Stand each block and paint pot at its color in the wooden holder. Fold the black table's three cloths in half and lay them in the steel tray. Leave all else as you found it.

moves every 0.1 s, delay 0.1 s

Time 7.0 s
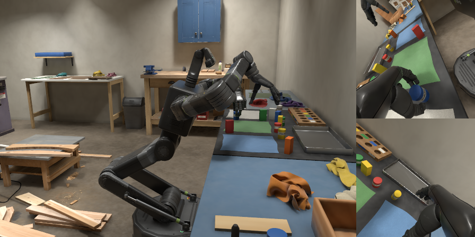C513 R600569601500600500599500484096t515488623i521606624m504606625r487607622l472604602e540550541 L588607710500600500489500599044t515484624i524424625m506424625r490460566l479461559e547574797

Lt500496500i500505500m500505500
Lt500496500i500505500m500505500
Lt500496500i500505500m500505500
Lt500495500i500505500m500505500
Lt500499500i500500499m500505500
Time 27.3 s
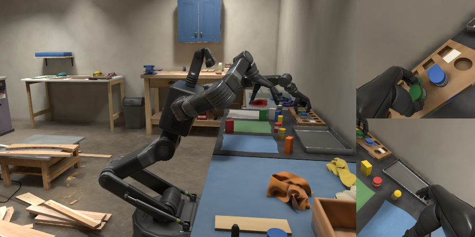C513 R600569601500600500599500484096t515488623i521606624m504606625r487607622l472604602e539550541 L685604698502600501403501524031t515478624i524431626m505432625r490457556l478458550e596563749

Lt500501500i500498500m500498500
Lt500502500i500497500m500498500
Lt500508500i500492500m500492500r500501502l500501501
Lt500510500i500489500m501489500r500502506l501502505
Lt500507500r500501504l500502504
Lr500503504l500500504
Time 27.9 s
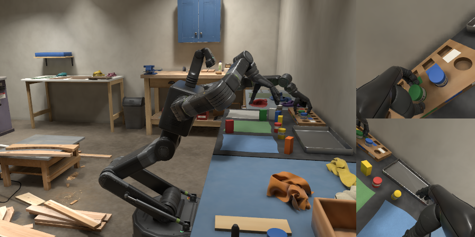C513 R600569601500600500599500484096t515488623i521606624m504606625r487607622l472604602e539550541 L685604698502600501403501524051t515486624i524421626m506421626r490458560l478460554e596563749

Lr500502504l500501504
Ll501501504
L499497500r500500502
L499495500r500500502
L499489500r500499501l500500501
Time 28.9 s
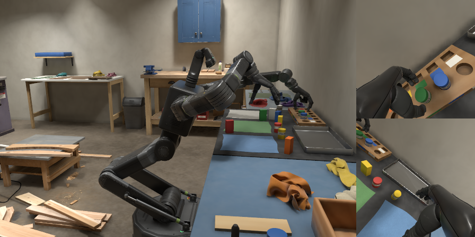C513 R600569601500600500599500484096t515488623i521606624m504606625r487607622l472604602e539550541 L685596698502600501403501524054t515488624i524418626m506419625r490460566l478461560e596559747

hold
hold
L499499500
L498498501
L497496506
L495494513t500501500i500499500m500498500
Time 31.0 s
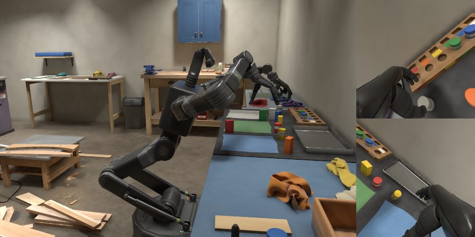C513 R600569601500600500599500484096t515488623i521606624m504606625r487607622l472604602e539550541 L671592752501600500403500524059t515490624i524416626m506416625r490460566l478461560e575564779

L497535505
L498527499e499508503
L499517499e500504501
L499507499e500501500
Le502501499
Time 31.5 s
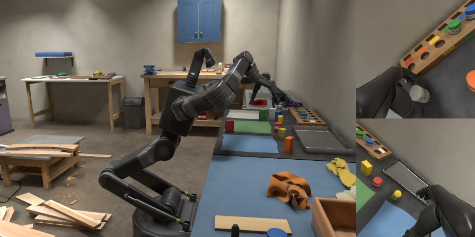C513 R600569601500600500599500484096t515488623i521606624m504606625r487607622l472604602e539550541 L670606755500600500403500524059t515490624i524416626m506416625r490460566l478461560e572569783

hold
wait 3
L499498499
L499498498
hold
hold
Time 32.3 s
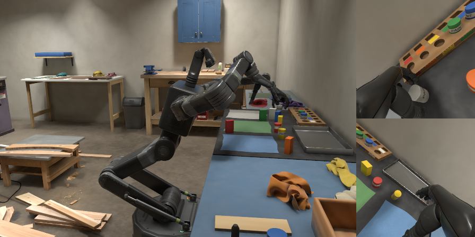C513 R600569601500600500599500484096t515488623i521606624m504606625r487607622l472604602e539550541 L670607755500600500403500524059t515490624i524416626m506416625r490460566l478461560e572569783

hold
Lt500497500i500502500m500502500
Lt500495500i500504500m500505500
Lt500495500i500505500m500505500
Lt500495500i500505500m500505500
Lt500496500i500505500m500505500
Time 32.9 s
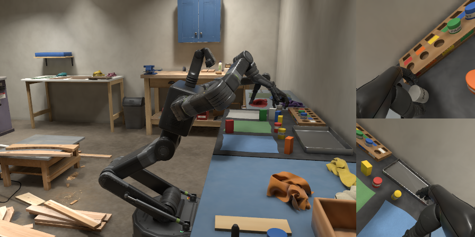C513 R600569601500600500599500484096t515488623i521606624m504606625r487607622l472604602e539550541 L670607755500600500403500524049t515485624i524421626m506422625r490460566l478461560e572569783

Lt500496500i500506500m500505500
Lt500496500i500506500m500505500
Lt500496500i500506500m500505500
Lt500496500i500506500m500505500
Lt500496500i500506500m500505500
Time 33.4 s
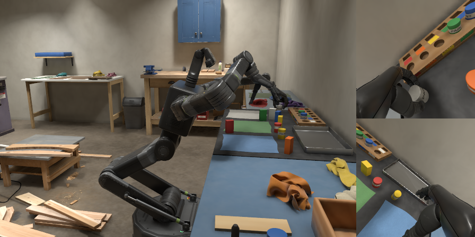C513 R600569601500600500599500484096t515488623i521606624m504606625r487607622l472604602e539550541 L670607755500600500403500524034t515479624i524431626m506430625r490460566l478461560e572569783

Lt500496500i500506500m500505500
Lt500499500i500502500m500501500
Lt500492498i499504498m500504498r500500499l500500499
Lt501483496i498508497m500507497r500500497l501500497
Lt502477494i498511497m500510496
Lr500500497l501499497
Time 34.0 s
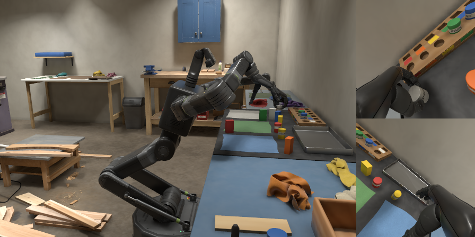C513 R600569601500600500599500484096t515488623i521606624m504606625r487607622l472604602e539550541 L670607755500600500403500524029t515477624i524434625m506432625r490460565l479461558e572569783

Li499511497m499511496r500500497l501499497
Lr500500497
Lr500500497l500500498
hold
Lr500499497l500500498
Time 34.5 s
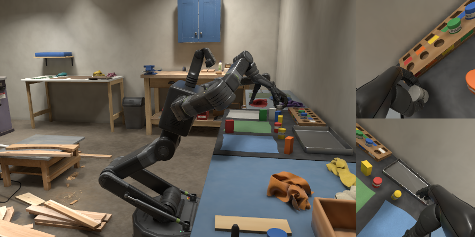C513 R600569601500600500599500484096t515488623i521606624m504606625r487607622l472604602e539550541 L670607755500600500403500524028t515477624i524435625m506432625r490460559l479460554e572569783

hold
L499494499
L499487499r499499499l500499499
L499476499
L499465499
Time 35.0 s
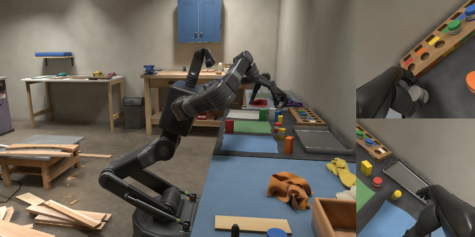C513 R600569601500600500599500484096t515488623i521606624m504606625r487607622l472604602e539550541 L670604755500600500403500524028t515477624i524435625m506432625r490458557l479459552e572568782

L499455497r500499499l500499499
L499451491e509479488
L500457481
L502471466500501500500
L503487455
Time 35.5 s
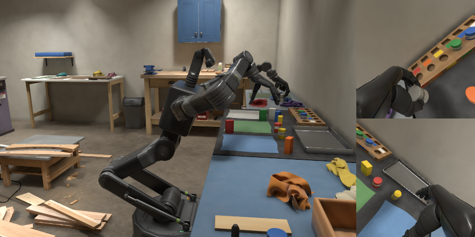C513 R600569601500600500599500484096t515488623i521606624m504606625r487607622l472604602e539550541 L670586750500600500403500524028t515477624i524435625m506432625r490458556l478458551e575562779

L503496449
L503499448500501500500e516493480
L503499448e516491478
L503499448500501500500
L502500448
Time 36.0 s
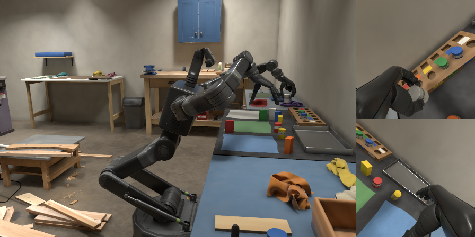C513 R600569601500600500599500484096t515488623i521606624m504606625r487607622l472604602e539550541 L673584727500600500403500526028t515477624i524435625m506432625r490458556l478458551e582558770

L503501448500501500500
L503500449
L503500449
L503499449499501499500e515494468
L503500448e516494464
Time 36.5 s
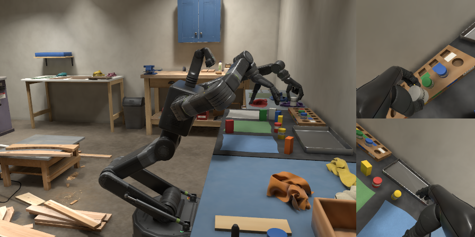C513 R600569601500600500599500484096t515488623i521606624m504606625r487607622l472604602e539550541 L675585703500600500404500527028t515477624i524435625m506432625r490458556l478458551e590556758

L503500449500501500500e514495462
L503500449500501500500e514497459
L503499450e512497458
L503501450e511499456
L503505450500501500500e509502454
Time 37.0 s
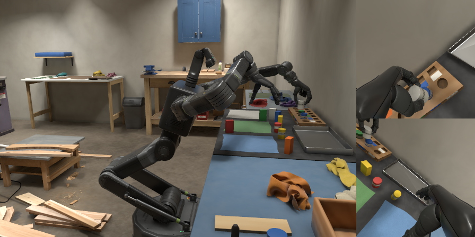C513 R600569601500600500599500484096t515488623i521606624m504606625r487607622l472604602e539550541 L677586676500600500404500528028t515477624i524435625m506432625r490458556l478458551e597553736

L503512458
L501521472
L500527488500500499500
L500523497
L500513501
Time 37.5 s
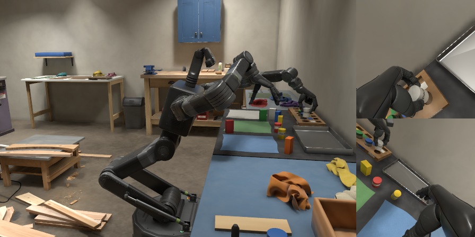C513 R600569601500600500599500484096t515488623i521606624m504606625r487607622l472604602e539550541 L678595663500600500404500529028t515477624i524435625m506432625r490458556l478458551e600556727

hold
hold
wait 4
L499499502
hold
hold
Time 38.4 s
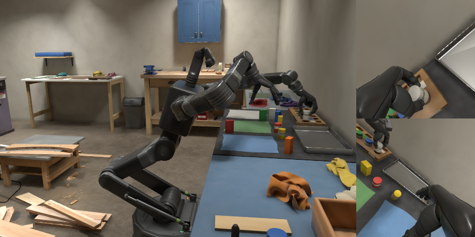C513 R600569601500600500599500484096t515488623i521606624m504606625r487607622l472604602e539550541 L679597664500600500404500529028t515477624i524435625m506432625r490458556l478458551e600558727

hold
hold
L498500501501500499500
L497502500502500499500t501478494i498511497m501510497r500499500
L497502500502500499500
L498502500
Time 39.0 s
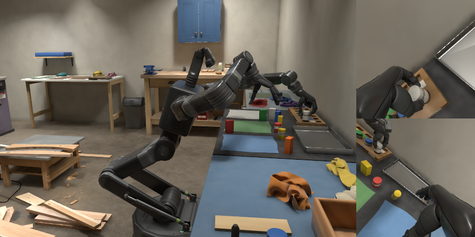C513 R600569601500600500599500484096t515488623i521606624m504606625r487607622l472604602e539550541 L678598664501600502404500529028t515477624i524435625m506432625r490457556l478458551e600558728

L499502501
L499504501
L499504501
L499504501
L499504501
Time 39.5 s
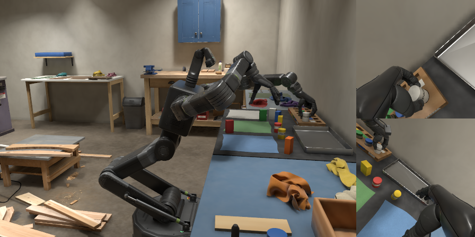C513 R600569601500600500599500484096t515488623i521606624m504606625r487607622l472604602e539550541 L678600664501600502404500529028t514477624i524435625m507432626r490457556l478458551e600559728

L499504501
L499504501
L499504501
L499504501
L499504501
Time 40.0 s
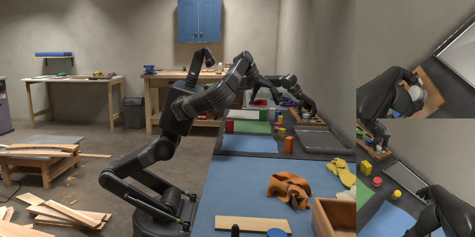C513 R600569601500600500599500484096t515488623i521606624m504606625r487607622l472604602e539550541 L678603664501600502404500529028t514477624i524435625m507432626r490457556l478458551e600560728

L499503501t503478494m499511496
L498504501
L499504501e500500499
L499504501
hold
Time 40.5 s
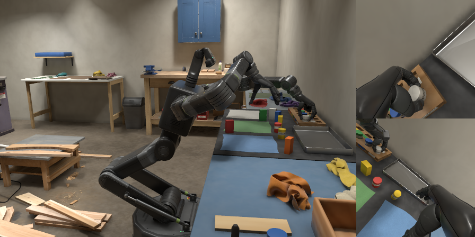C513 R600569601500600500599500484096t515488623i521606624m504606625r487607622l472604602e539550541 L678604664502600502404501529028t515477624i524435625m506432625r490457556l478458551e600560729

L499499501
hold
hold
hold
hold
hold
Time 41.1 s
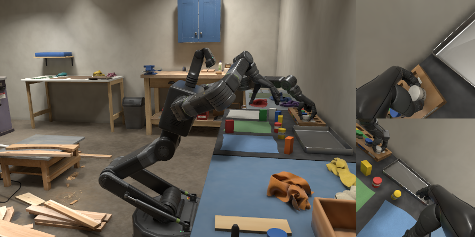C513 R600569601500600500599500484096t515488623i521606624m504606625r487607622l472604602e539550541 L678604664501600502404501529028t515477624i524435625m506432625r490457556l478458551e600560729

Lt502488497i499506498m500506498
Lt500499500i500501500m500501500
Lt500501500i500499500m500499500
Lt500501500i500498500m500498500
Lt500501500i500498500m500498500
Lt500502500i500498500m500497500
Lt500507500i500490500m500493500r500501502l500501501
Lt500510500i500487500m500490500r500500504l501502506
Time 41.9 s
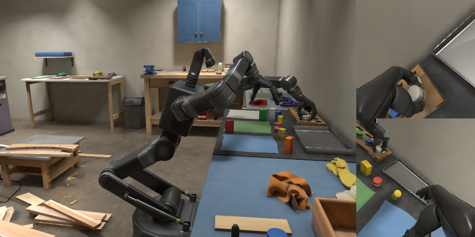C513 R600569601500600500599500484096t515488623i521606624m504606625r487607622l472604602e539550541 L678605664501600502404500529036t515480624i524431626m507428626r490457556l478458551e600560729

Lt500507500r500501503l500501504
Lt500503500r500502506l500501503
Ll500500502
Lr500500503
L499497500r500500502l500500502
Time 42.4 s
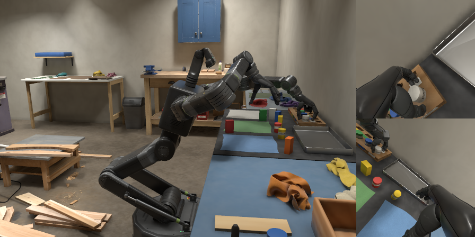C513 R600569601500600500599500484096t515488623i521606624m504606625r487607622l472604602e539550541 L678604664501600502404500529054t515488624i524419626m507419626r490459564l478460557e600560729

L499495500r500500502
L499489500l500500502
L499481501
L499474501l501500501
L498472501
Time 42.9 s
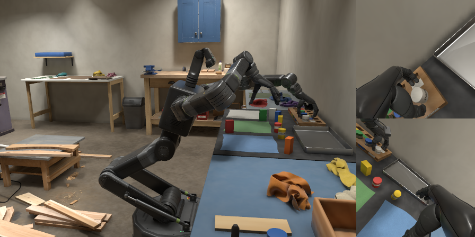C513 R600569601500600500599500484096t515488623i521606624m504606625r487607622l472604602e539550541 L678599664501600502404500529054t515488624i524419626m507419626r490459566l478460559e600558728

L498476500l501501501
L499486501
hold
hold
hold
